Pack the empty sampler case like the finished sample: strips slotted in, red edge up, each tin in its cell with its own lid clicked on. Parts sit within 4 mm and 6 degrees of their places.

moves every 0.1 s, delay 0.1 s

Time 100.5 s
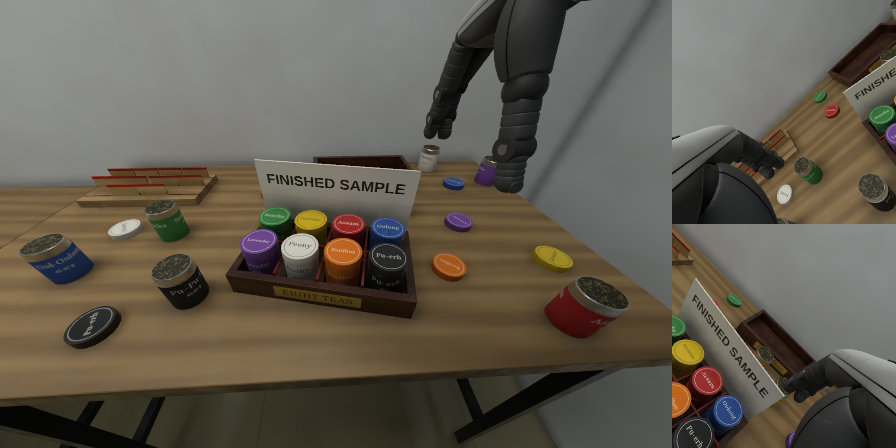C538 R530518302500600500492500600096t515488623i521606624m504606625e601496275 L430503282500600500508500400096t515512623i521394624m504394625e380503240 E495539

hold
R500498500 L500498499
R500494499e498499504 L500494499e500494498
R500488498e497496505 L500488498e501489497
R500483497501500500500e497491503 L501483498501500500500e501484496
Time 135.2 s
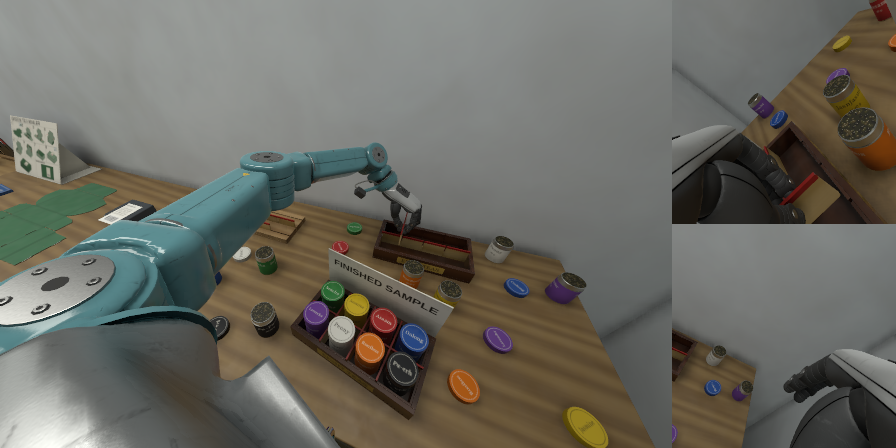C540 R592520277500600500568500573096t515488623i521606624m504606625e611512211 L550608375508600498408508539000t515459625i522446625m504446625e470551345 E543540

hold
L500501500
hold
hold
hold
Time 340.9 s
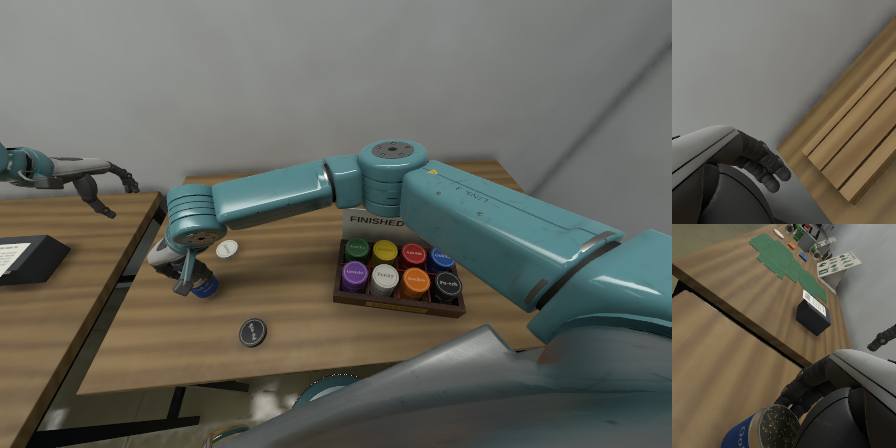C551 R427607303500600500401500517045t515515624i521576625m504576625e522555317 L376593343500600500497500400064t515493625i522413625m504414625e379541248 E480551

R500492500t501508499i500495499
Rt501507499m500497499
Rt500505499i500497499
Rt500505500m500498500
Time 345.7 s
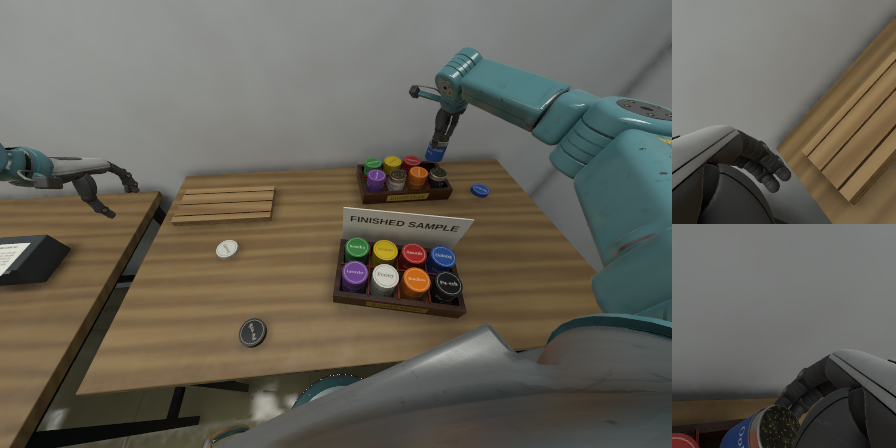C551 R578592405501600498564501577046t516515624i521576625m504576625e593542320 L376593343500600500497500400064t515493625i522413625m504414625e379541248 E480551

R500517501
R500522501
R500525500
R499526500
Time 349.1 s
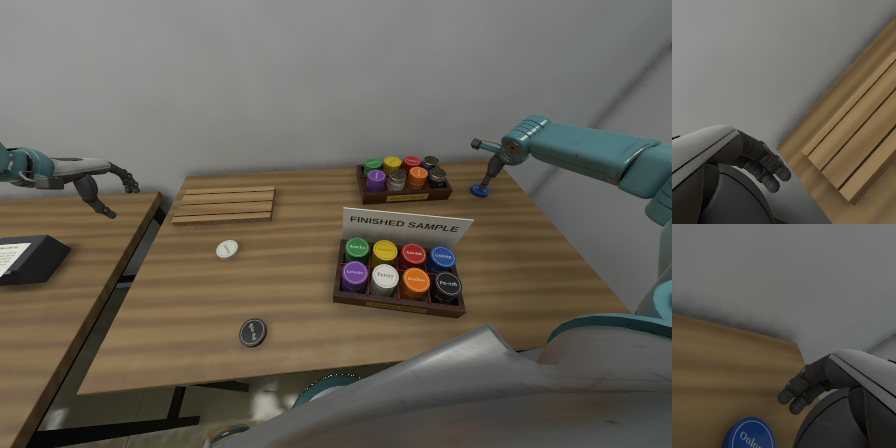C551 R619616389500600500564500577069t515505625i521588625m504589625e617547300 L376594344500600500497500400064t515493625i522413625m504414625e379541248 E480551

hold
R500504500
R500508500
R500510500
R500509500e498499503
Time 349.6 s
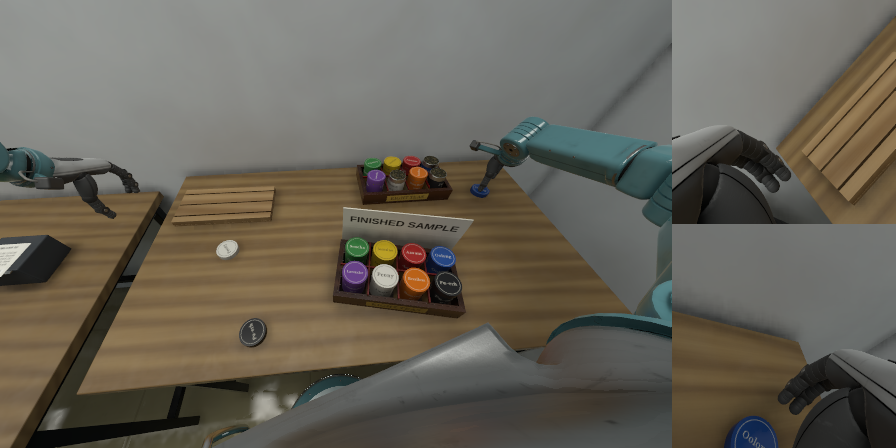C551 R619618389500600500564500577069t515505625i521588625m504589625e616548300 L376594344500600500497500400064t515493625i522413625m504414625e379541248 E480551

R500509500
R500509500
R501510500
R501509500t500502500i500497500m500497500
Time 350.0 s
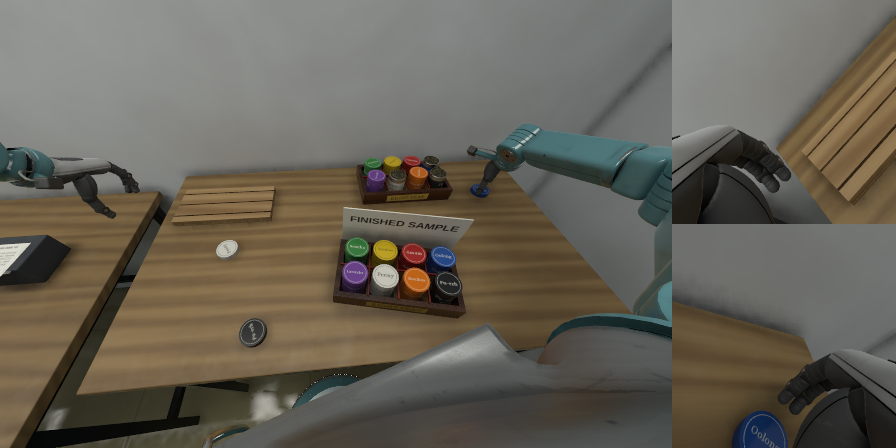C551 R619622388500600500564500577069t515505625i521588625m504589625e615548301 L376593343500600500497500400064t515493625i522413625m504414625e379541248 E480551

R500509500t500508500i500491500m500492500
R499509500t500511500i500489500m500489500
R500506500t500510500i500495500m500495500
Rt500503500i500496500m500495500
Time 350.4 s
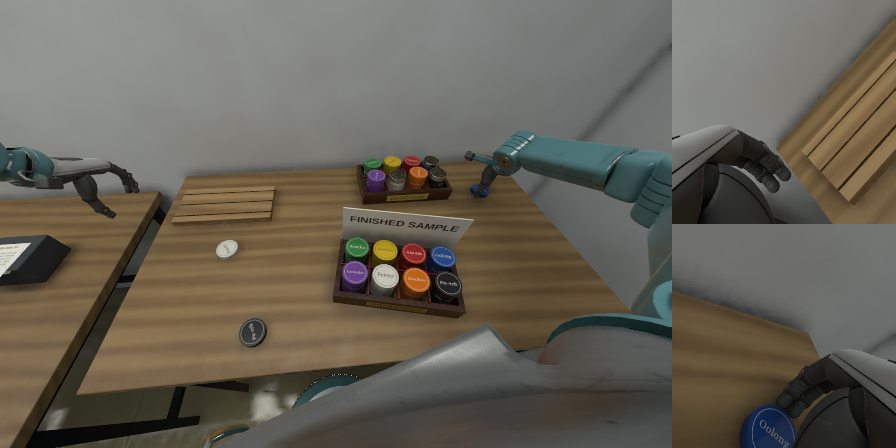C551 R619625389500600500564500577055t515511625i521580625m504582625e615549302 L376593343500600500497500400064t515493625i522413625m504414625e379541248 E480551

Rm500499500
Rt500507499i500493499m500497499
Rt501515498i500490499m500496499
R500499500t501516498i500490499
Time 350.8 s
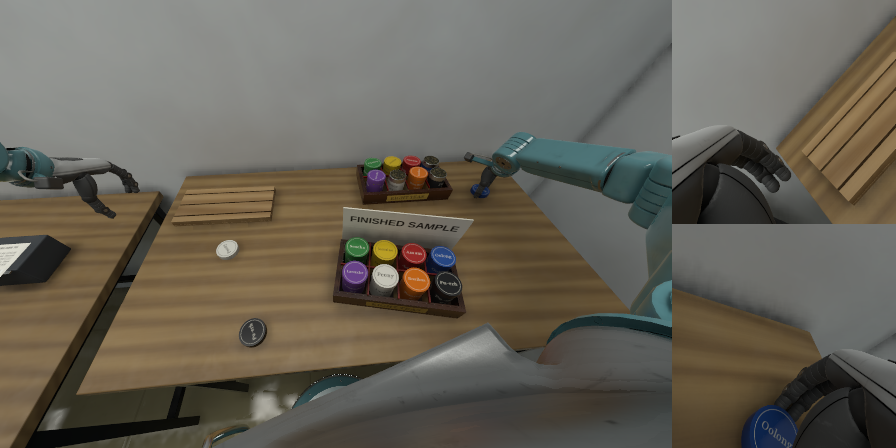C551 R619625389500600500564500577050t515513625i521578625m504578625e615549302 L376593343500600500497500400064t515493625i522413625m504414625e379541248 E480551

R500494500t501517497i499488498m500493499
R500489500500499500500t501515498
R500486500t501513498i499489498m500494499
R499485500t500512499i500491499m500496500
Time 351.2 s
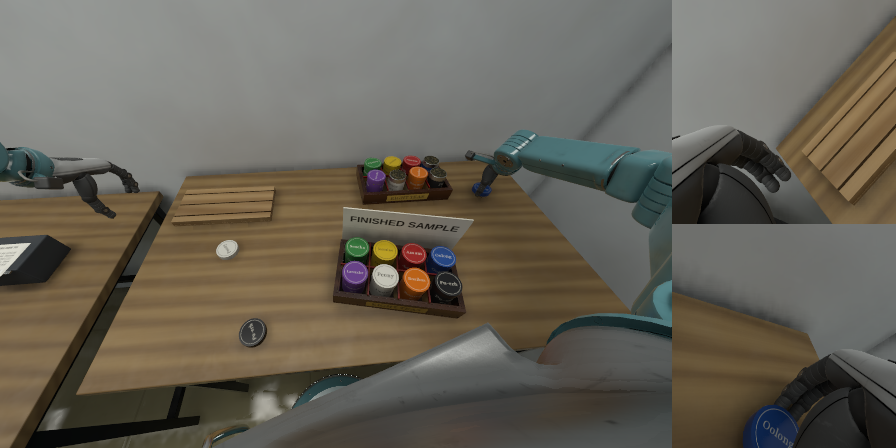C551 R619623388500600500564500577047t515515624i521577625m504577625e615549302 L376593343500600500497500400064t515493625i522413625m504414625e379541248 E480551

R499485500t500511499i500492500
R500487500t500510499i500493499
Rt501509499i499494499m500497499
Rt501507499i499495499
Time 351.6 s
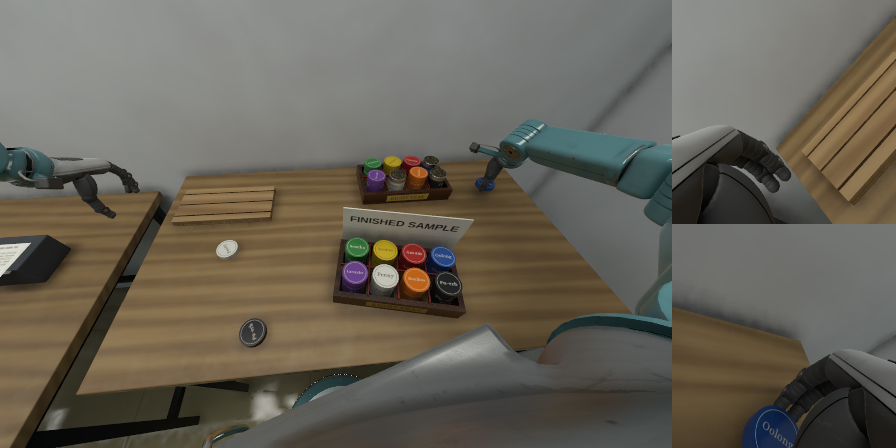C551 R619617388500600500563500577048t515514624i522577626m504577626e617547300 L376593343500600500497500400064t515493625i522413625m504414625e379541248 E480551

R500500500t501506499m501498499
hold
Rt500510500
R498495501t500512499i500493499
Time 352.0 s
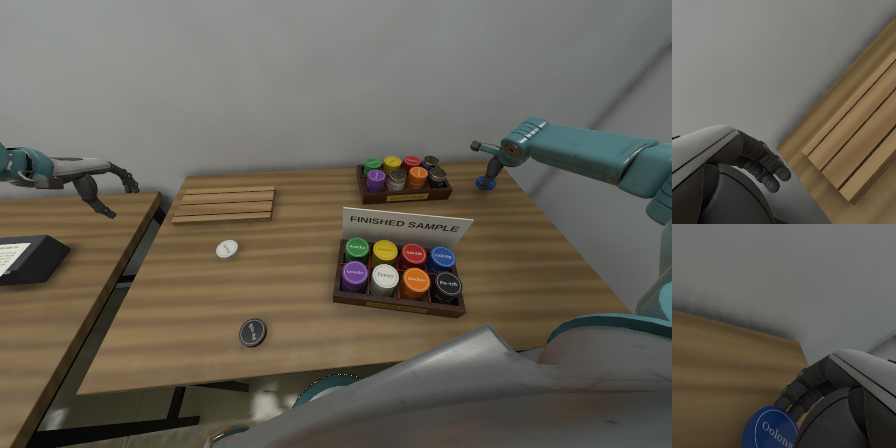C551 R619617388500600500563500577048t516513624i521577625m504577625e617547300 L376593343500600500497500400064t515493625i522413625m504414625e379541248 E480551

R494487503m500497500
R484480507
R472478512t501510499
R462479516t501509499
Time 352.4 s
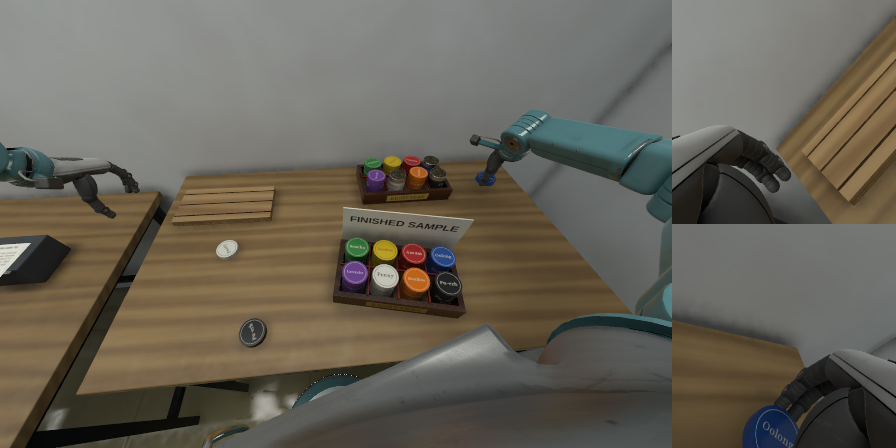C551 R615611390500600500564500577048t515514624i521577625m504577626e615546302 L376593343500600500497500400064t515493625i522413625m504414625e379541248 E480551

R458481518i500494499
R455484518t501508499m500497499
R455485519i499495499
R456486519501500500500m500498499e472496524
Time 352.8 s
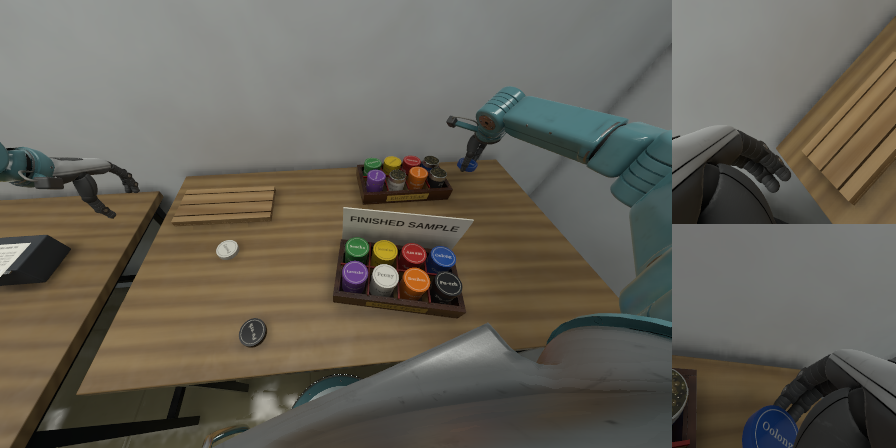C551 R597603398500600500564500577048t515513624i522576625m504577625e606546311 L376593343500600500497500400064t515493625i522413625m504414625e379541248 E480551

R457486518t500509499
R463488515t500511499i500494499m500497499
R473492511i500493499
R484495507t501512499
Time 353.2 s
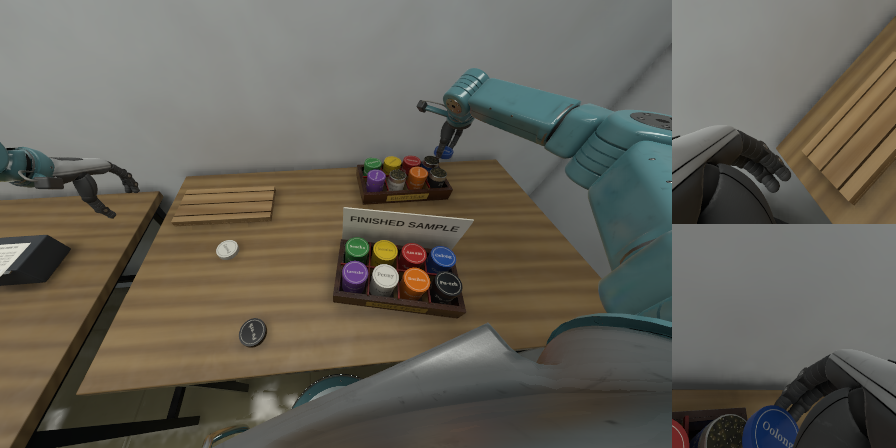C551 R582598404500600501564500577048t515514624i521577625m504577625e597544317 L376593343500600500497500400064t515493625i522413625m504414625e379541248 E480551

R493498503
hold
hold
R500504499t501510499
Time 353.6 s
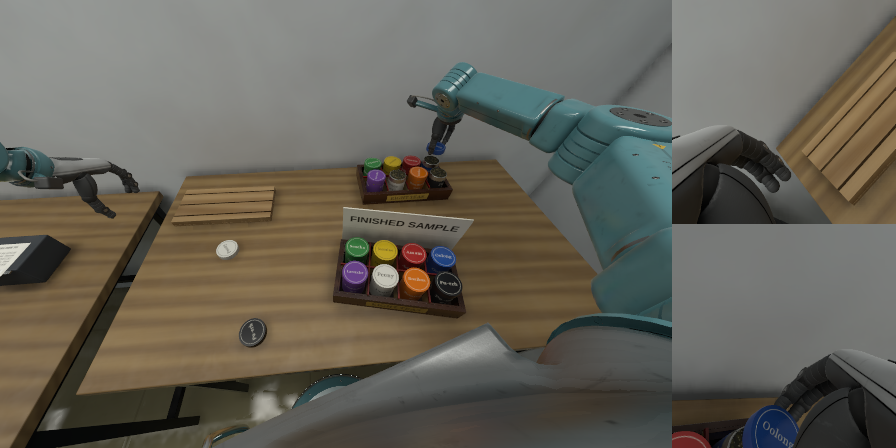C551 R578597406500600501564500577048t515514624i521577625m504577625e594544320 L376593343500600500497500400064t515493625i522413625m504414625e379541248 E480551

R500507499
R501509500
R501509500
R500509500
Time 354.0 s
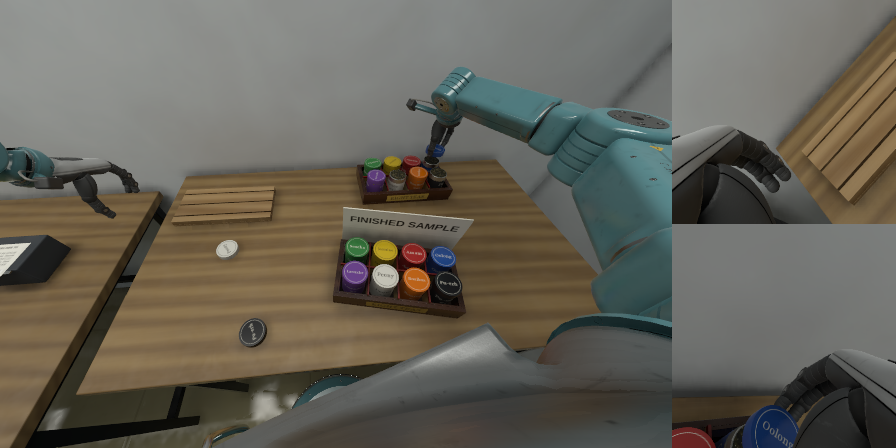C551 R578600406500600501564500577048t516514624i521577625m504577625e594546319 L376593343500600500497500400064t515493625i522413625m504414625e379541248 E480551

R500508500
R500507500
R500507500
R500507500
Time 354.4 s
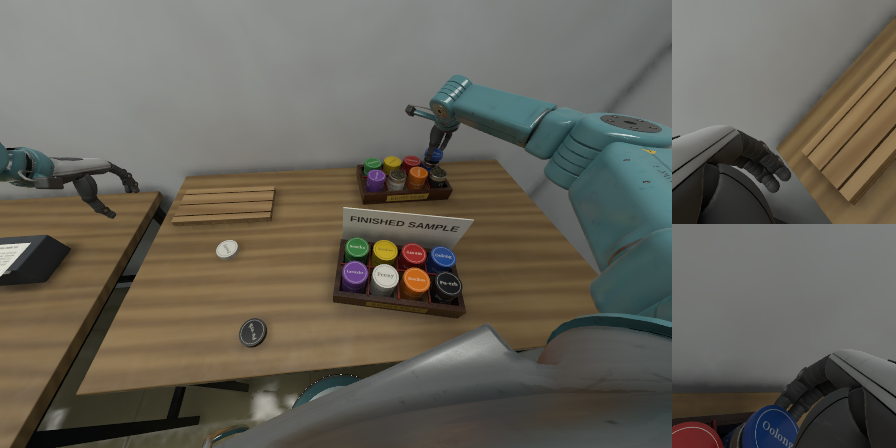C551 R578603406500600501564500577048t516514624i521577625m504577625e593547319 L376593343500600500497500400064t515493625i522413625m504414625e379541248 E480551

R500507500
R500506500
R500506500
R500507500
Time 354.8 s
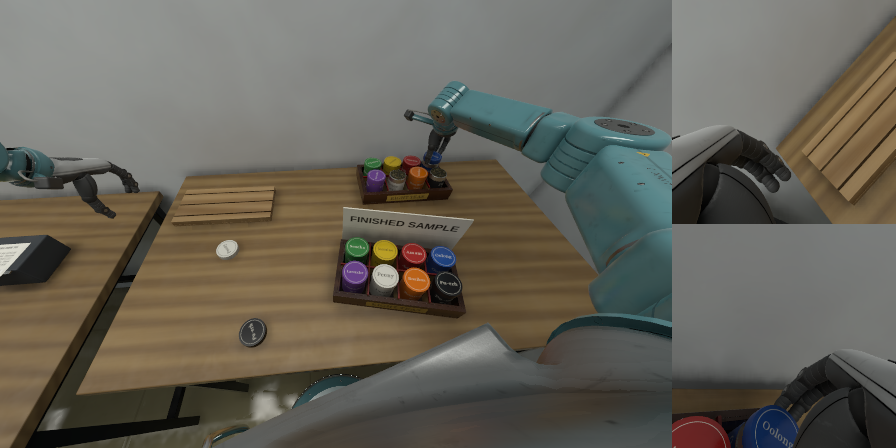C551 R578606406500600501564500577048t516514624i521577625m504577625e593548319 L376593343500600500497500400064t515493625i522413625m504414625e379541248 E480551

R500507500
hold
hold
hold
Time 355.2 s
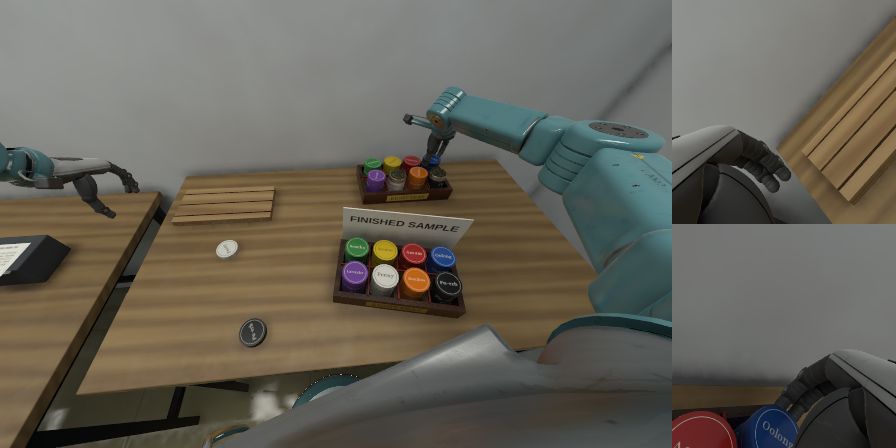C551 R578608406500600501564500577048t516514624i521577625m504577625e593549319 L376593343500600500497500400064t515493625i522413625m504414625e379541248 E480551

R500501500t500519497i499488498m500494499
R500503500t502531493i499480496m501490498
R500505500t502536490i499477494m501488497
R500506500t503536490i499476494m501487497
R500508500t503536490
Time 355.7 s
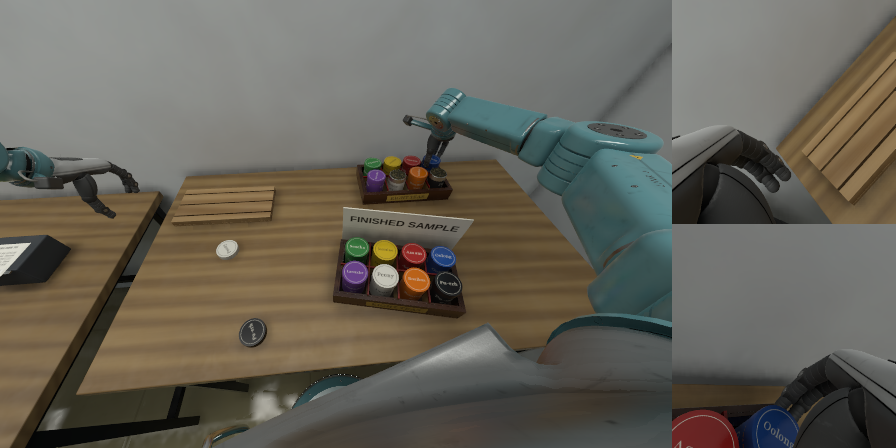C551 R578609406500600501564499577046t515515624i521576625m504577625e592549320 L376593343500600500497500400064t515493625i522413625m504414625e379541248 E480551

R500511500
R500513500
R500515500
R500515500
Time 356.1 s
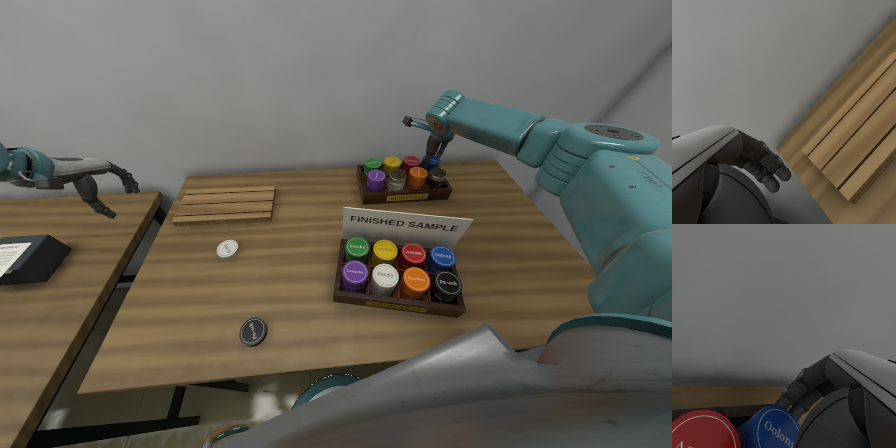C551 R578609406499600502564499577045t515515624i521576625m504576625e592550320 L376593344500600500497500400064t515493625i522413625m504414625e379541249 E480551

hold
R501510499
R501506499
R500503500
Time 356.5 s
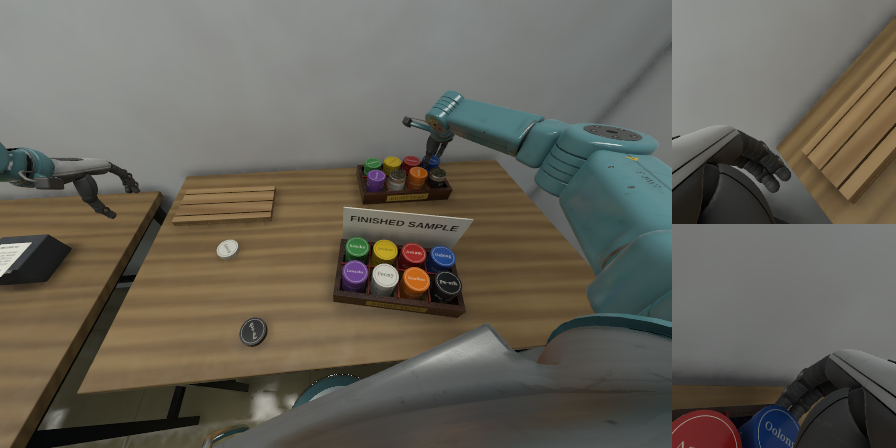C551 R578609406500600502564499577045t515515624i521575625m504576625e592550320 L376593344500600500497500400064t515493625i522413625m504414625e379541249 E480551

R500499500
R500496499
R500493500
R500493500
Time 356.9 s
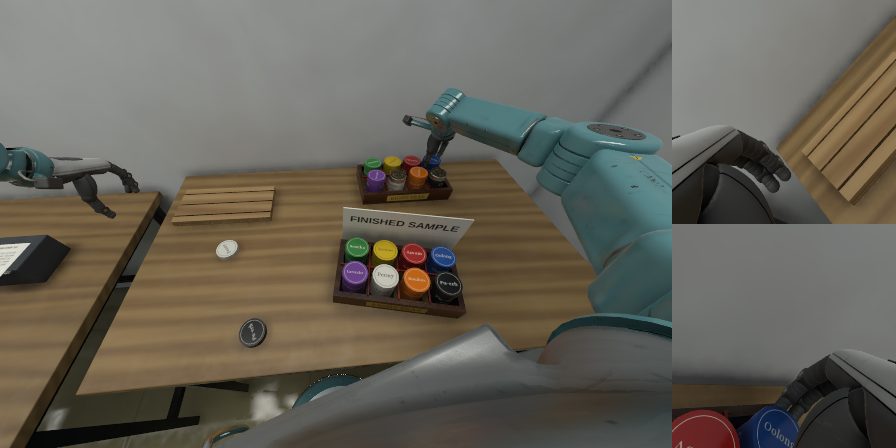C551 R578609405500600501564499577045t515515624i521575625m504576625e592550319 L376593343500600500497500400064t515493625i522413625m504414625e379541248 E480551

hold
hold
hold
R500501501500501499500
R500503501501501498500t502528494i500482497m500490498
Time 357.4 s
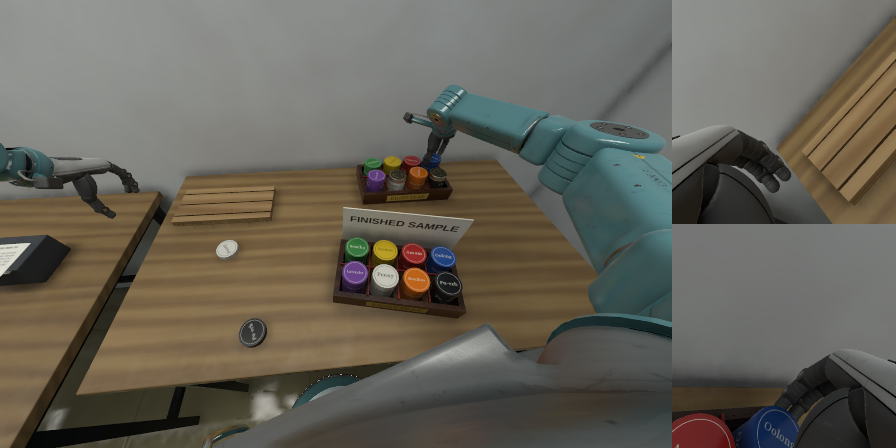C551 R578607406500600501564499577045t515515624i521575625m504576625e593549319 L376593343500600500497500400064t515493625i522413625m504414625e379541248 E480551

R500506501t501510499i500494499m500497499
R500506500t500499500i500501500m500501500
R500504500t500499500
Rt500499500i499502500m500502500
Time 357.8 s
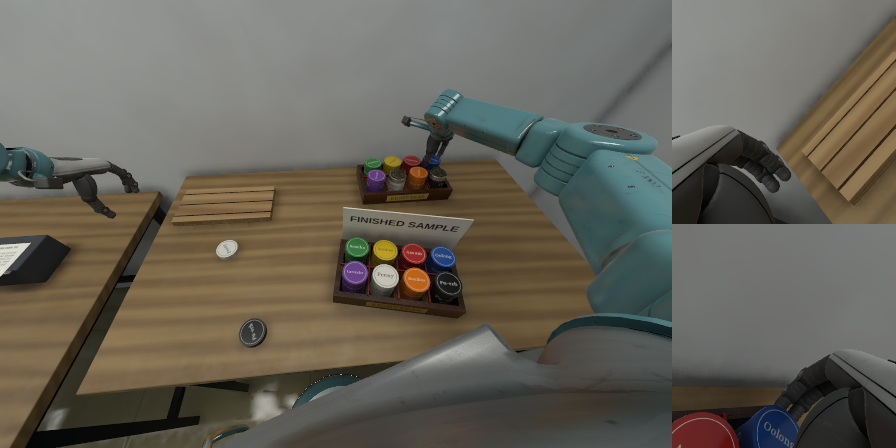C551 R578609406501600502564498577049t515513624i521577625m504578625e592550320 L376593343500600500497500400064t515493625i522413625m504414625e379541248 E480551

Rt500498500i500502500m500502500
R500501500t500495500i500505500m500506500
Rt500493500i500509500m500509500
Rt500495500i500506500m500506500
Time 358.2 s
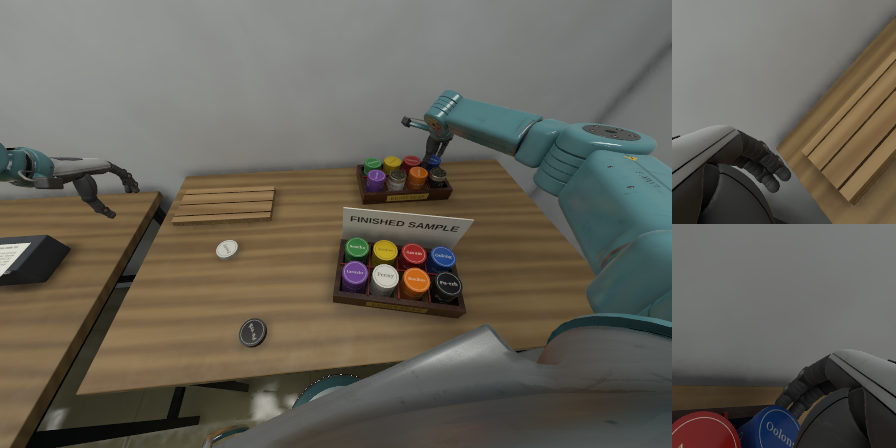C551 R578609406501600502564498577060t515508624i521583625m504584625e592550320 L376593343500600500497500400064t515493625i522413625m504414625e379541248 E480551

Rt500498500
Ri500501500
Rt500501500
R500493500
R500482500e503489500
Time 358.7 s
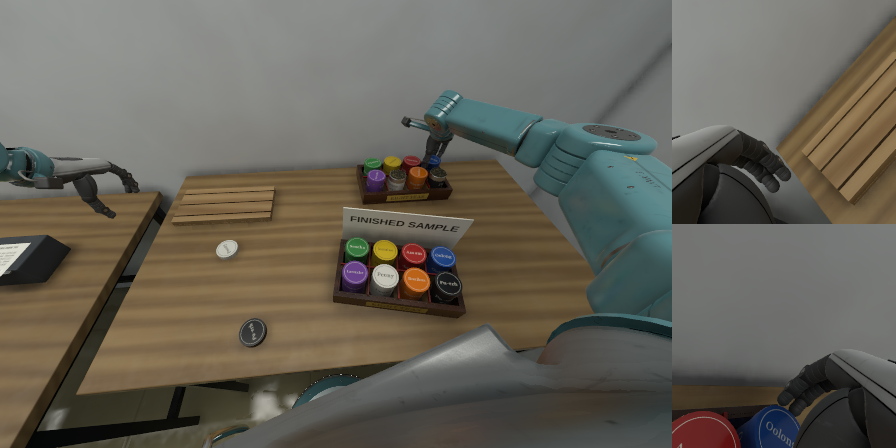C551 R578609406501600502564498577064t515507624i521586625m504586625e592550320 L376593343500600500497500400064t515493625i522413625m504414625e379541248 E480551

R491473498500497500500t500498500i500502500m500502500
R478471494500493500500
R463478490500488500500i500502500
R453490488499485500500
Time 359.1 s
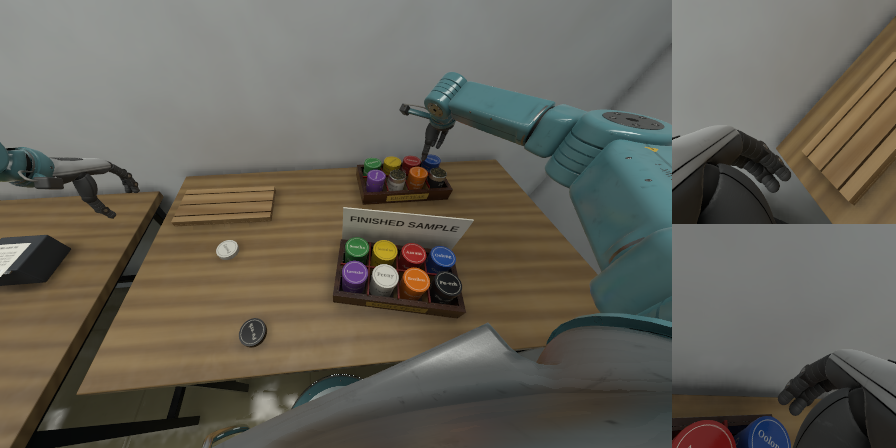C551 R572599405501600502559497581067t515506624i521588625m504588625e593546320 L376593343500600500497500400064t515493625i522413625m504414625e379541248 E480551

R447500486499483500500
R445503486499482500500e490501505
R445502486500482500500e488499506
R445501486500483500500e485499507
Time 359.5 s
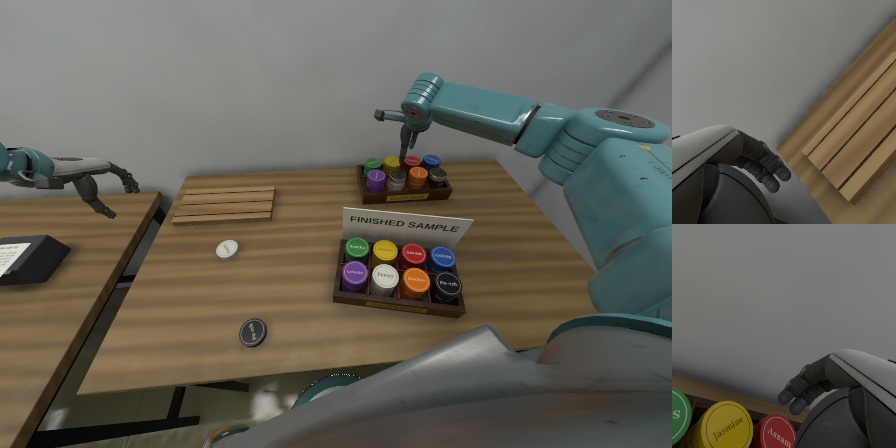C551 R547598398501600502534498594068t515505624i521589625m504588625e590545321 L376593344500600500497500400064t515493625i522413625m504414625e379541248 E480551

R445502485499483500500e483501507
R445502484499482500500e482502507
R446502483500482500500e481503507
R446502482500482501500e480503507
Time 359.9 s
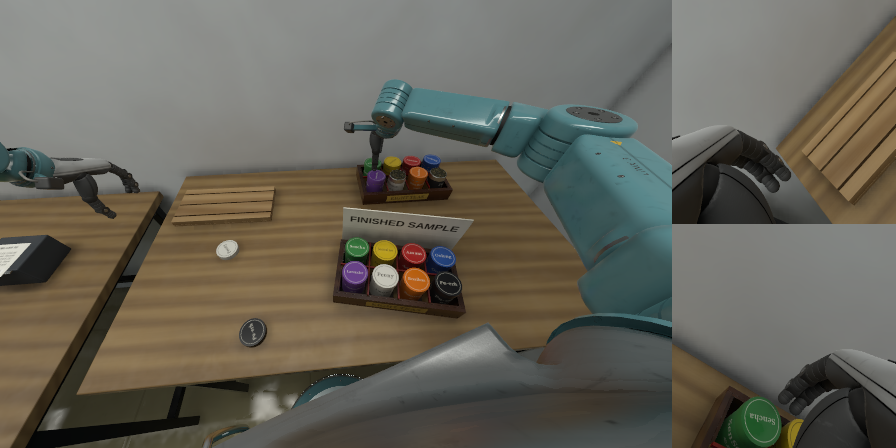C551 R527599392501600502512498599068t515505624i521589625m504588625e584546324 L376594344500600500497500400064t515493625i522413625m504414625e379541248 E480551

R447503481499482501500e479502506
R448502479499482500500
R448502477500482500500
R448502475500482500500
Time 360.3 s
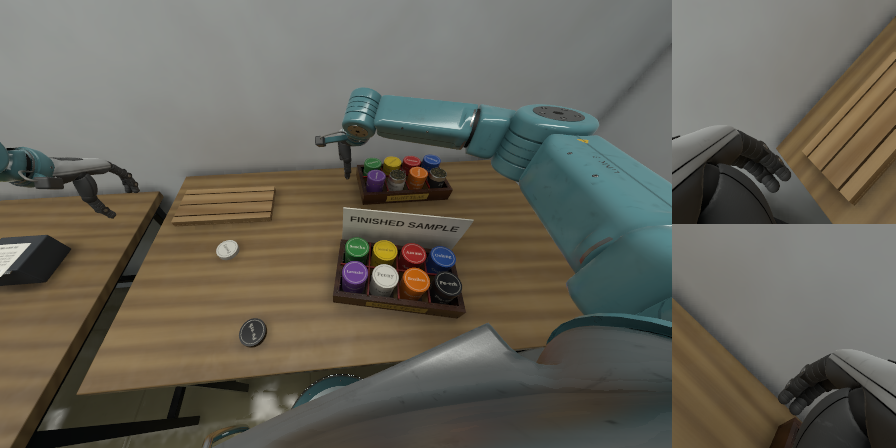C551 R505600384501600501487499599068t515505624i521589625m504588625e575547326 L376593344500600500497500400064t515493625i522413625m504414625e379541248 E480551

R449502474500482500500e475501504
R450502473499482501500e475500503
R452502472499482501500e475502502
R453502470500483500500e473503501
